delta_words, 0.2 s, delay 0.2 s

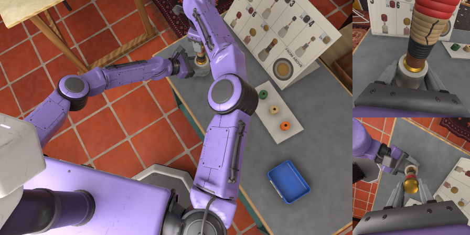R -5 869 539, 0 100 0, 41 0 91, 38. L -3 1025 541, 83 47 29, 33 0 -94, 67. Base. Camera 1070, -10 95 29, 99 11 0

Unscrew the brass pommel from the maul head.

R right 0 ccw 52 close 38 L right 0 tipaway 0 close 10 B500500500
